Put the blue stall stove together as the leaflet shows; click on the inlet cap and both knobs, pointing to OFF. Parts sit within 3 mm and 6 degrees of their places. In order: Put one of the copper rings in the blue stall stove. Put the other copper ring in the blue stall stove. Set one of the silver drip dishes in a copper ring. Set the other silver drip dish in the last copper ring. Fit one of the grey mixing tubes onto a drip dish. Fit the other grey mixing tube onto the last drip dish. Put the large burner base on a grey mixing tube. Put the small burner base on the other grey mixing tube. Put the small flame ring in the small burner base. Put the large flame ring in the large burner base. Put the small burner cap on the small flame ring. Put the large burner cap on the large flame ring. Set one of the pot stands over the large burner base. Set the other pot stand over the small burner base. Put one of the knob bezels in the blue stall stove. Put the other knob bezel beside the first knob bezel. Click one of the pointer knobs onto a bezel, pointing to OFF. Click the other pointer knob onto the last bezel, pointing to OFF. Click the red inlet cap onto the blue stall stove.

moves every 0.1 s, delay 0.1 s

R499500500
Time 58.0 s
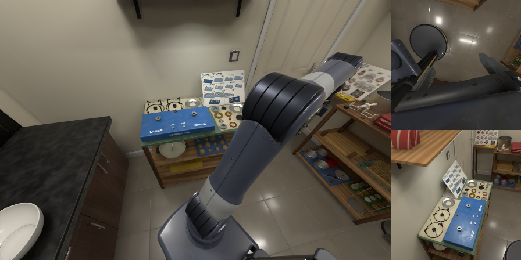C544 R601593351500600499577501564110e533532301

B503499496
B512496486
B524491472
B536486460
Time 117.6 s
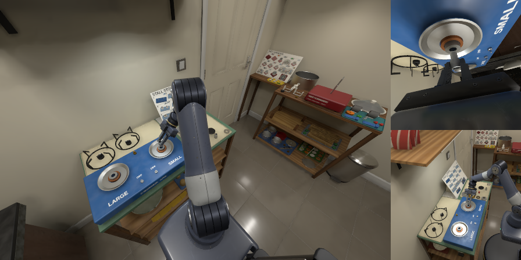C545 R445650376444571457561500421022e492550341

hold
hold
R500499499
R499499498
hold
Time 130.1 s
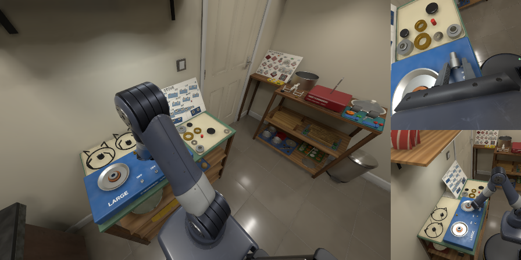C544 R474662366556571544562500421031e467543317

hold
R501500500500501500480
hold
R501500500500500500500
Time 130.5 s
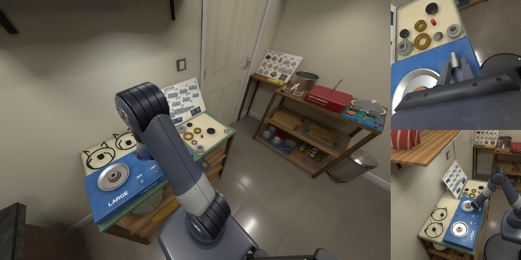C544 R474662366556571543561500421023e467544317

hold
R500496499
R497486498499499502500
R488479495495498506500
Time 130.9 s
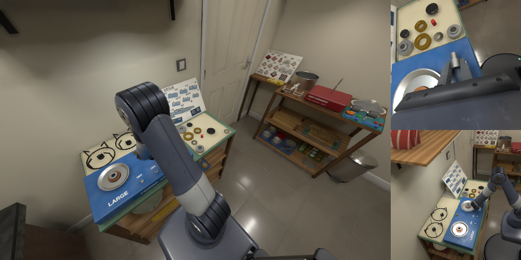C545 R473660366555571543562500421022e469542315

R471478487489497513500
R454481481484495519500
R443486477479493523500
R438491475477492525500
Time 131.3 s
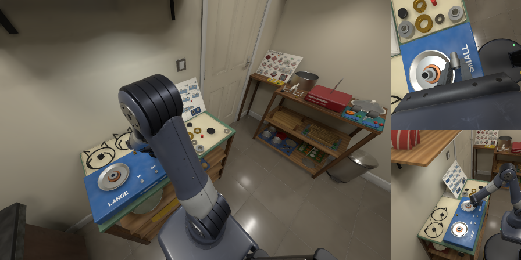C544 R455652359532590528567499426022e478534306

R436493473476492526500
R437493472475492525500
R438494473474492524500
R438495473473493523500
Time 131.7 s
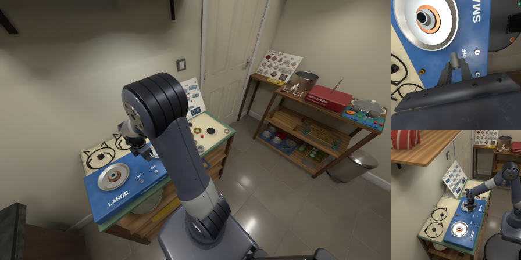C544 R428649347496600494576500435022e478535307

R438494472472493523500
R440495473473493522500
R444500474474493520500
R453505478477494516500
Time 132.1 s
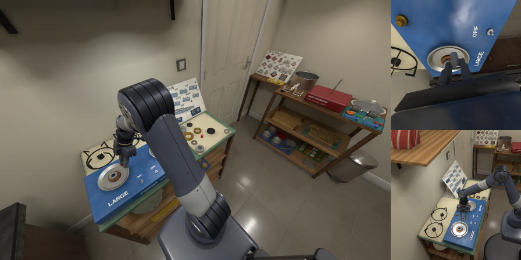C544 R401648335469584456582500443022e468543317

R468507484483496511500
R481507490489498507500
hold
R499501499498500501500
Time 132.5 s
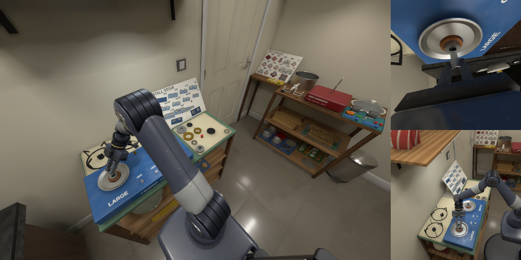C545 R392650330463571440585500447022e460551323

hold
hold
R502500500
R502502499
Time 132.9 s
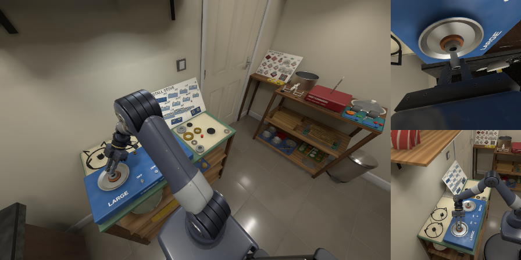C544 R391650331462571440585500447022e460552324

R502505499
R502505499
R502505500
R501505500
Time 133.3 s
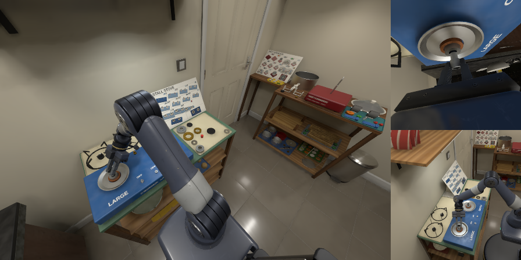C544 R392653330462571440585500447022e460552324

R501505500
R501505500501500500500
R501505500
R501505500
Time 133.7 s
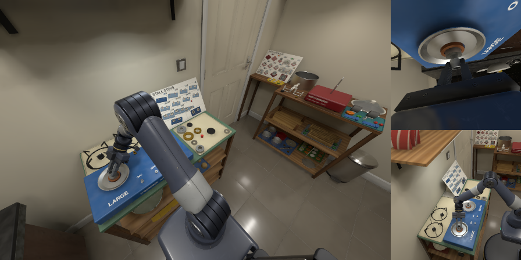C544 R392655330463571440585500447022e459554325

R501505500
R501505500
R501504500
hold
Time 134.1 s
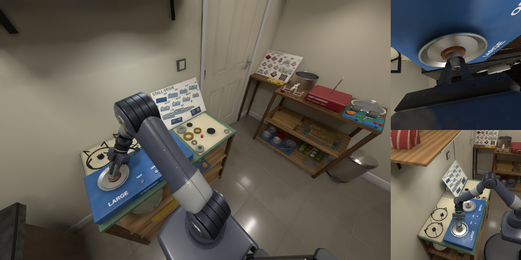C544 R392658330463571440585500447022e458555326

hold
R501499500
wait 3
R501499500500500500540
R501499500500500500540
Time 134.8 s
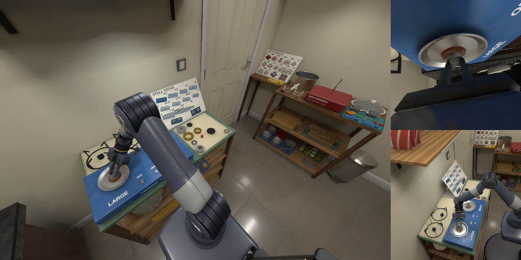C544 R392657330463571440585500447028e458555326

R501499500500500500540
R501499499500500500540
R501499499500500500538
hold
